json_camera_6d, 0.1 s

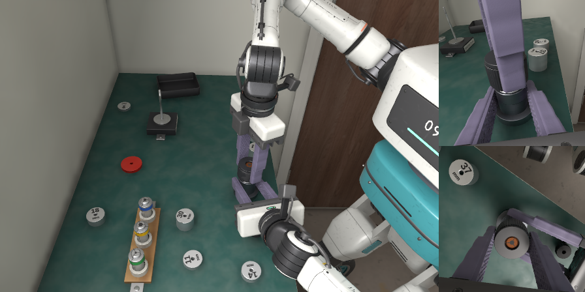R 66 50 763, -4 74 67, 45 61 -65, 49. L 64 85 798, -24 -37 90, 97 -13 20, 42. Base. Camera 1428, 4 -74 -67
{"right": {"position": [0.066, 0.050, 0.763], "rotation": [0.892, -0.276, 0.358, 0.451, 0.614, -0.648], "gripper": 0.049}, "left": {"position": [0.064, 0.085, 0.798], "rotation": [-0.044, -0.919, -0.391, 0.970, -0.134, 0.204], "gripper": 0.042}, "base": [0.000, 0.000, 0.000]}

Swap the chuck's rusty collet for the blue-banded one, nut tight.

{"right": {"position": [0.066, 0.050, 0.764], "rotation": [0.576, -0.533, 0.620, 0.817, 0.411, -0.405], "gripper": 0.039}, "left": {"position": [0.063, 0.086, 0.798], "rotation": [-0.044, -0.920, -0.389, 0.970, -0.133, 0.204], "gripper": 0.032}, "base": [0.000, 0.000, 0.000]}
